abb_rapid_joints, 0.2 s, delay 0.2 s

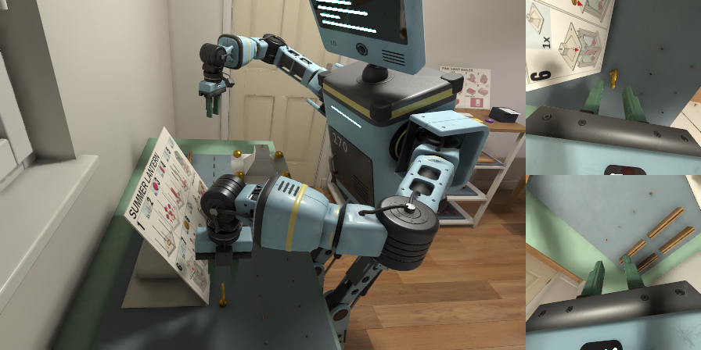R joints 145 59 -119 100 -73 88 79, 478 -365 1092, 1 0 -100, 68 73 0, 33. L joints 105 44 -87 81 88 -89 -64, 567 304 968, 0 -1 -100, -98 18 0, 33. Torso joints 462. Base. Camera 668 771 1514, -30 -81 -51, -95 30 8
T_ROB_R: MoveAbsJ [144.6,58.9,-119.5,99.9,-72.9,88.2,79.3], vmax, fine, tool0;
T_ROB_R: g_MoveTo 32.9;
T_ROB_L: MoveAbsJ [105.4,44.4,-87.5,80.8,87.6,-88.9,-64.0], vmax, fine, tool0;
T_ROB_L: g_MoveTo 33.4;
Set_torso [461.6];
Set_base [0.0,0.0,0.0];

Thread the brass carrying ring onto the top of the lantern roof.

T_ROB_L: MoveAbsJ [101.4,44.2,-88.0,79.7,85.4,-85.2,-66.3], vmax, fine, tool0;
T_ROB_L: g_MoveTo 23.9;
